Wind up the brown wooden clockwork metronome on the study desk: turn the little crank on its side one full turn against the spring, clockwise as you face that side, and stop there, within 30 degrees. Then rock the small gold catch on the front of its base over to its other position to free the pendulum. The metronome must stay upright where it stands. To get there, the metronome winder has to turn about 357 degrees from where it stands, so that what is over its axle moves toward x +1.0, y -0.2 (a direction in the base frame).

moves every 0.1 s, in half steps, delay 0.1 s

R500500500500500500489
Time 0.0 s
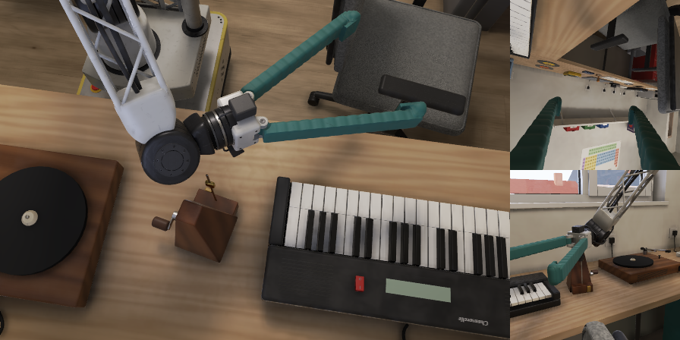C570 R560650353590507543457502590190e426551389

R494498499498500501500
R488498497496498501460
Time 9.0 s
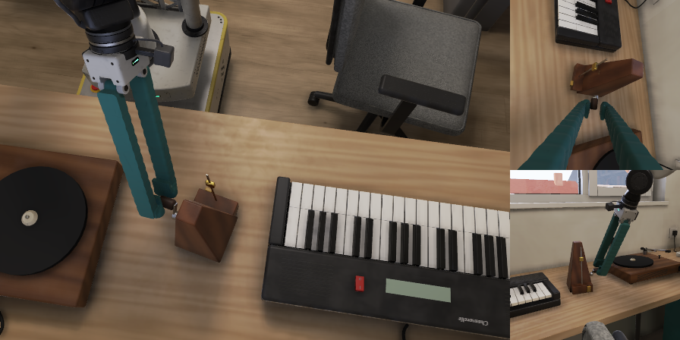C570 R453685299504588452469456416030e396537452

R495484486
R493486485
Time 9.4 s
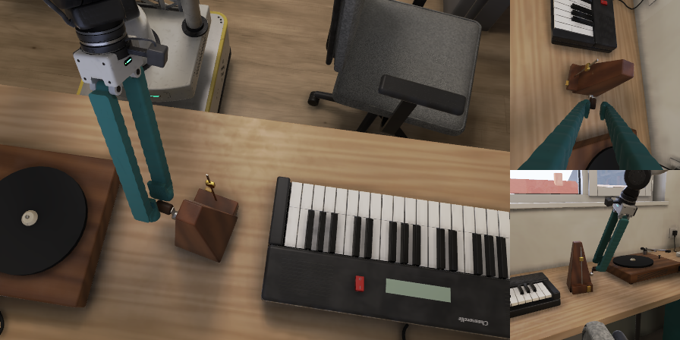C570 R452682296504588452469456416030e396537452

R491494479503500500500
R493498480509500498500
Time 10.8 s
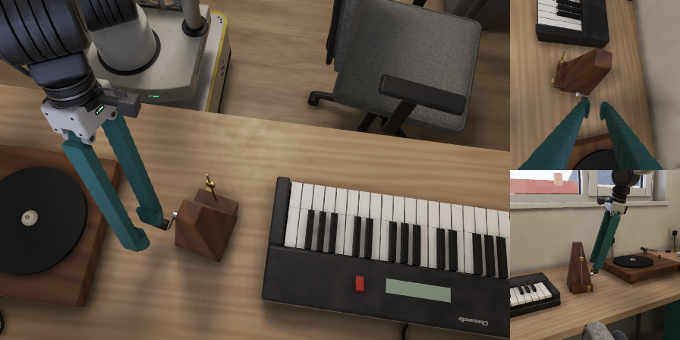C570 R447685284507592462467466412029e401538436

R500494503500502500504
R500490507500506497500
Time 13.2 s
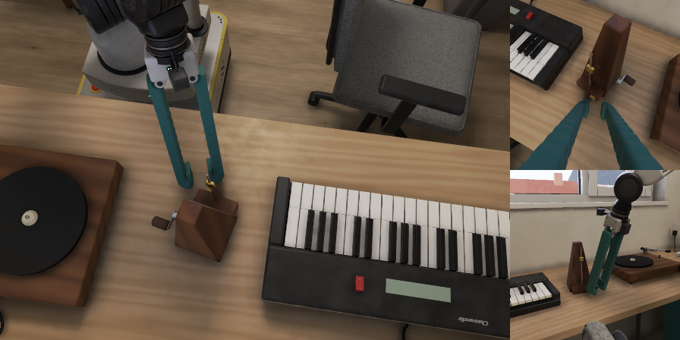C570 R471700316505594466402498480033e401537444

R498504494499500498500
R497506487500500497500
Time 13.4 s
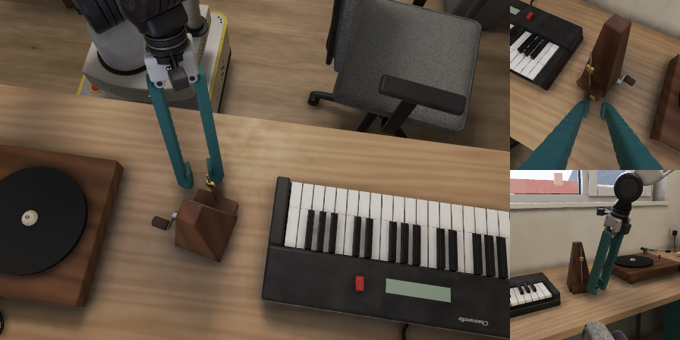C570 R471700316505594466402498480033e401537444

R496506485500500497500
R495504486
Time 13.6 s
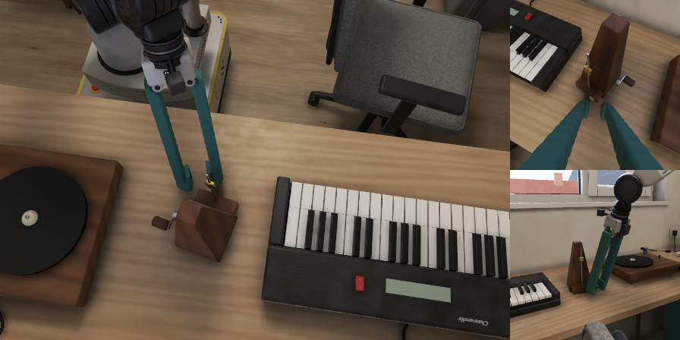C570 R470700314506594466402499480033e402537443

R494502489
R497500492
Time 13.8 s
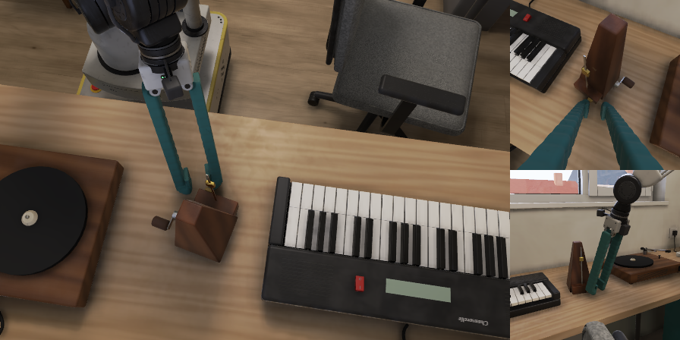C570 R470701313507594466402500480034e402537442

R499500496
hold
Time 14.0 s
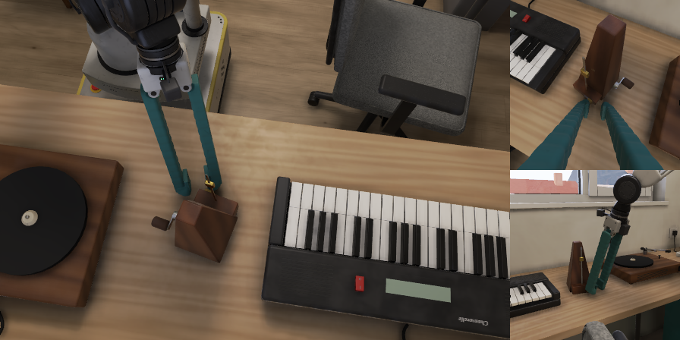C570 R470701312507594466402500480033e402537442

hold
hold
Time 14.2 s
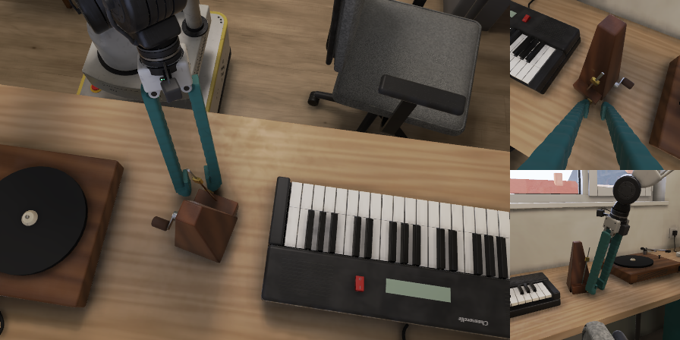C570 R470701312507594465402500480033e402537442

R502496506
R503492518
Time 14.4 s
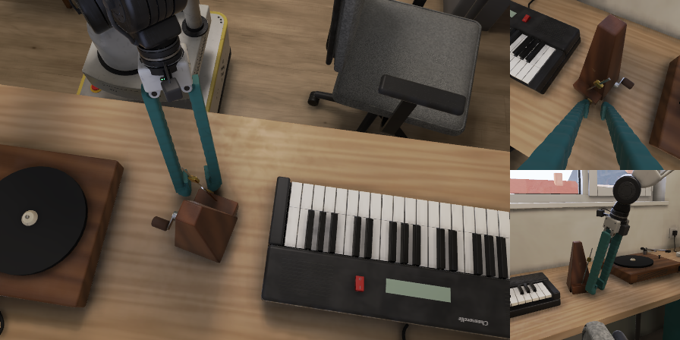C570 R470701312507594465402500480033e402537442

R504478532
R503462543500500500540
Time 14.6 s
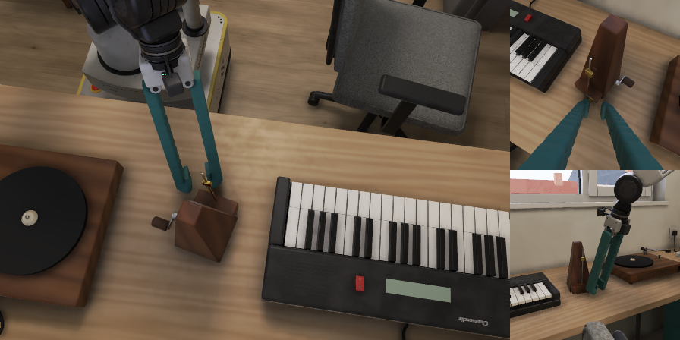C570 R470700315506594465402499480033e401537443

R499438548500500500540
R494420548502500499540
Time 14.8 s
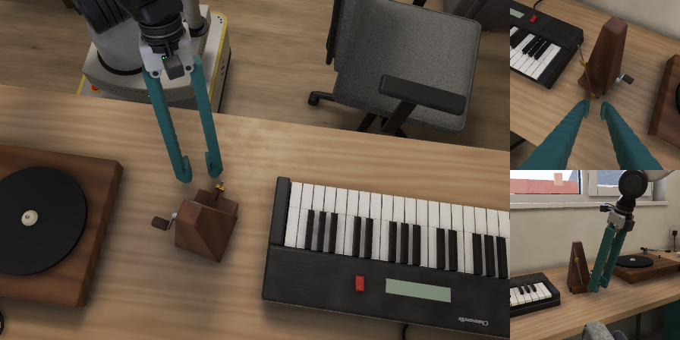C570 R470695320506593465402499481033e398537448

R488410544503500500540
R487410535503500500540
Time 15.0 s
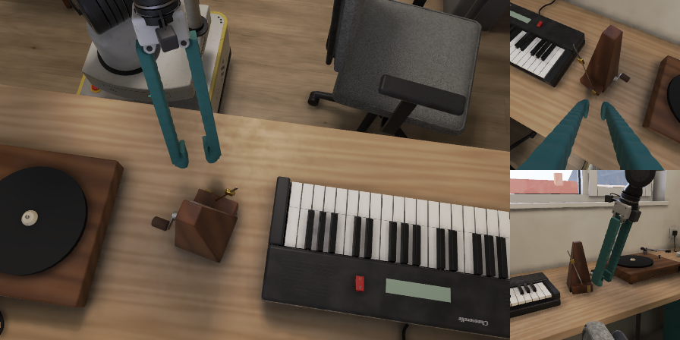C570 R470685325506593464402499481038e393537455

R489420526503500500540
R491434517503500500540
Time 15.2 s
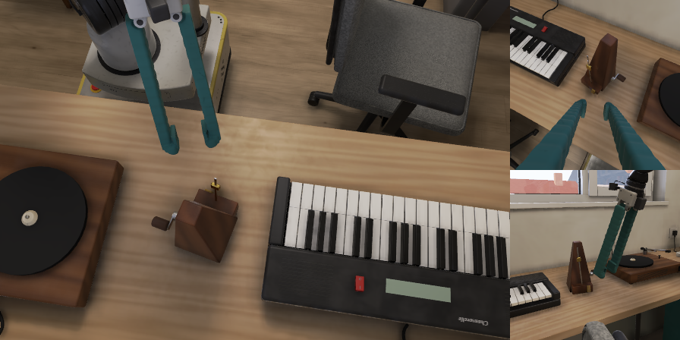C570 R469678327506593464402499481051e388537462

R494454509501500502540
R496472505
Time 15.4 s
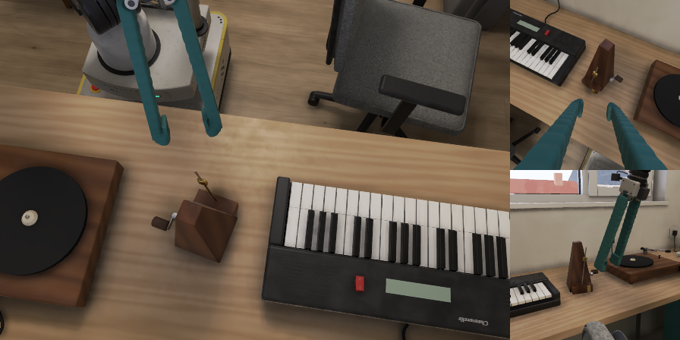C570 R467670330506593465402499480073e386538465

R500488503
hold
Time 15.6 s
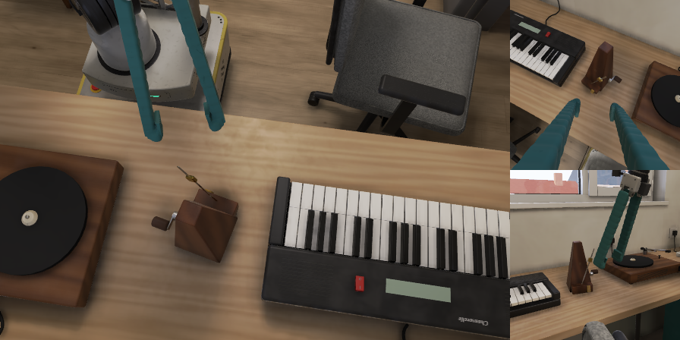C570 R467667330506593465402499480087e385538466

hold
hold
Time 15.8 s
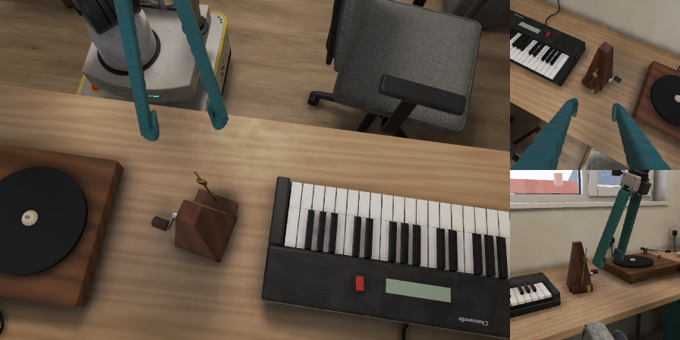C570 R467667330506593465402499480100e385538466

hold
hold
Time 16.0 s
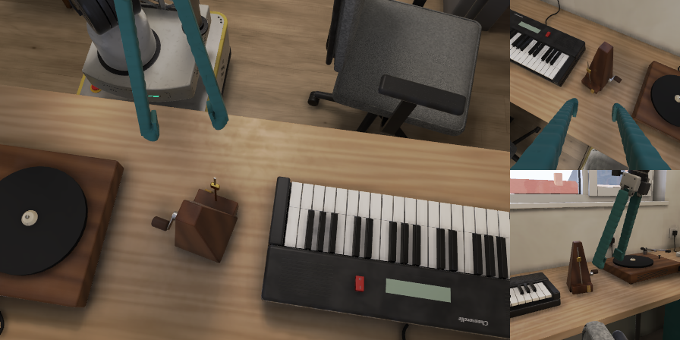C570 R467667330506594465402499480100e385538466

hold
hold
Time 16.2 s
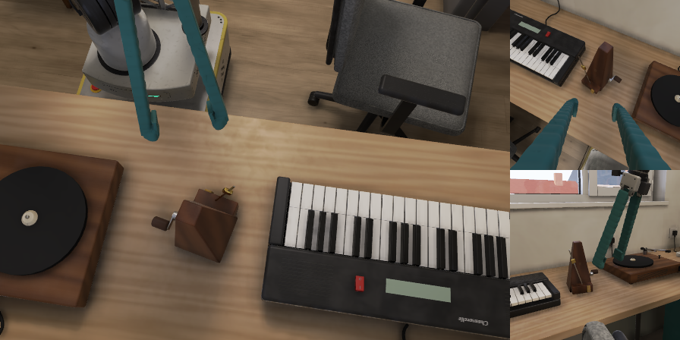C570 R467667330506594465402499480100e385538466

hold
hold
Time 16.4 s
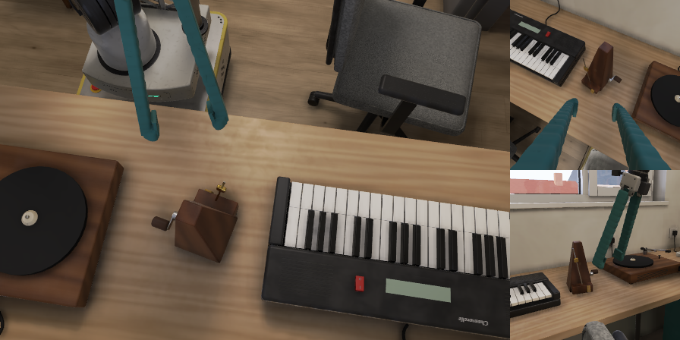C570 R467667330506594465402499480100e385538466

hold
hold
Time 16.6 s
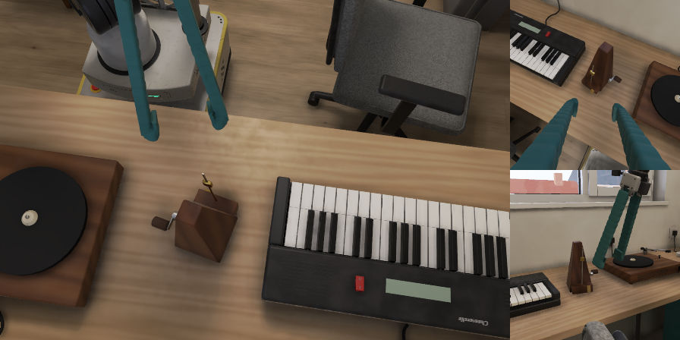C570 R467667330506594465402499480100e385538466

hold
hold
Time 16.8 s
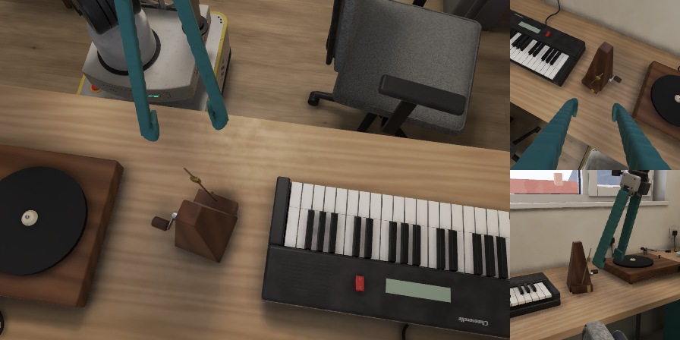C570 R467667330506594465402499480100e385538466

hold
hold
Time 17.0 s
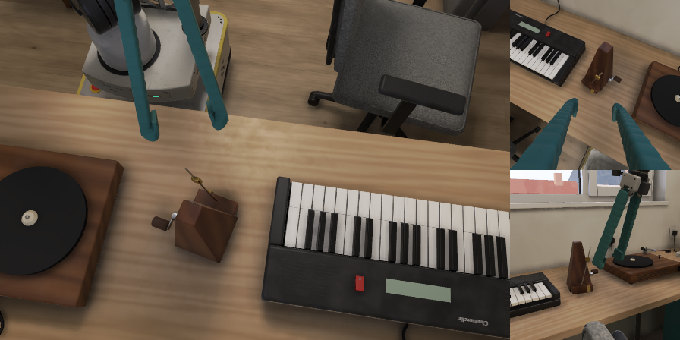C570 R467667330506594465402499480100e385538466

hold
hold
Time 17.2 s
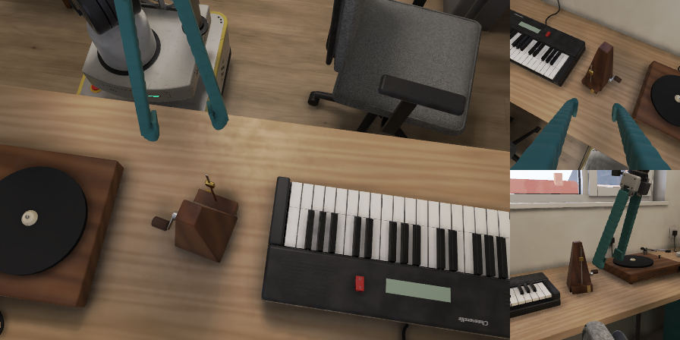C570 R467667330506594465402499480100e385538466

hold
hold
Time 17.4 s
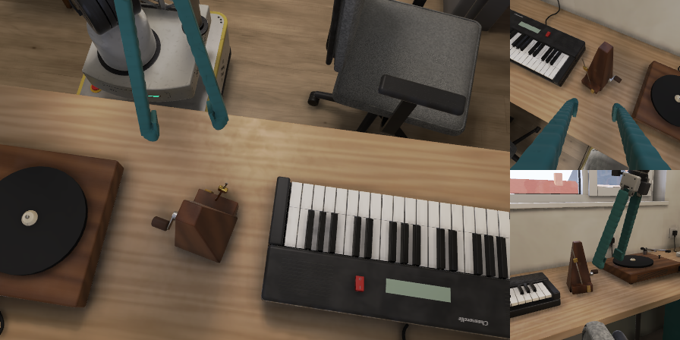C570 R467667330506594465402499480100e385538466

done
